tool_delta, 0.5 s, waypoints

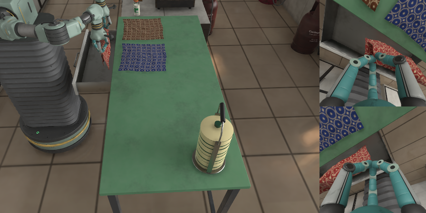R -341 900 1263, 0 100 -4, -83 -3 -56, 0, tips 0 -9 145, 3 2 143, -7 5 143. L -359 899 1535, 0 100 4, 90 2 -43, 6, tips 0 14 145, -1 0 143, -14 -9 144. Base. Camera 1847, 1 74 67, 100 -1 0

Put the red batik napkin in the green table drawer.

R469484600501500501500t500507497i492496496m507495496 L523486603499500502494t500492496i491505494m508504496 B500500500
